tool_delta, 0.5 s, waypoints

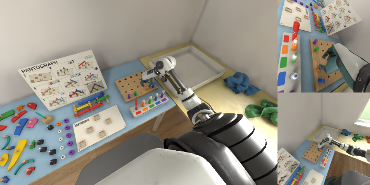R 60 593 473, -1 100 -1, -99 -1 11, 15, tips 15 26 124, 15 67 125, 6 44 74, -9 40 66, -22 39 59. Base. Head -29 54. Camera 702, 1 82 57, 100 -1 0

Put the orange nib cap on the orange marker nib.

R469489528501499509501t500500500i500501500m500500499r500500499l500500500 E500500
